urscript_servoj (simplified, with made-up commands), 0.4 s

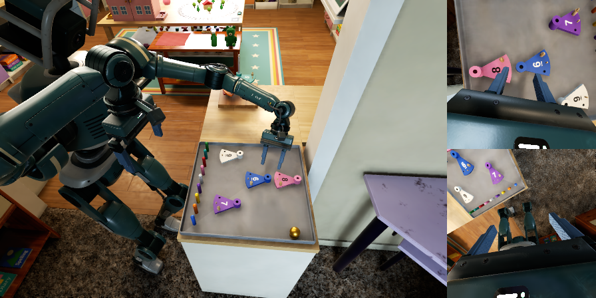R joints 129 38 -93 114 -53 97 -103, 332 -120 390, 0 0 -100, 0 -100 0, 110. L joints 69 30 -72 50 -79 77 -79, 596 187 79, -3 -50 -86, -100 5 0, 52. Torso joints 374. Base. Camera 658 -411 801, -27 62 -74, 94 35 -4
right: servoj([2.2551, 0.6668, -1.6252, 1.9841, -0.9278, 1.6903, -1.7991])
right: rq_move(0)
left: servoj([1.2090, 0.5189, -1.2562, 0.8695, -1.3715, 1.3475, -1.3859])
left: rq_move(134)
set_torso([0.374])
set_base([0.000, 0.000, 0.0000])

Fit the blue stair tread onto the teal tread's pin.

left: servoj([1.1565, 0.4456, -1.2695, 0.7996, -1.3881, 1.2792, -1.4147])
left: rq_move(162)
set_base([0.000, 0.000, 0.0001])
